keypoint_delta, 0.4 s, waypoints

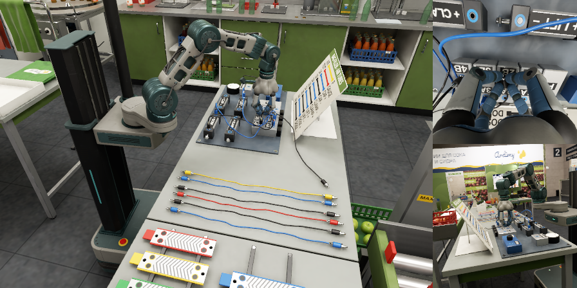R 204 667 1178, 0 100 0, 81 0 58, 21, tips 0 -19 157, 15 0 155, 0 21 158, -17 0 157. Base. Camera 1584, 0 59 81, 100 1 0

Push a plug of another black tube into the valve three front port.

R510500515507500520493500480t500511495i491500495m500482492r514500493 B500500500
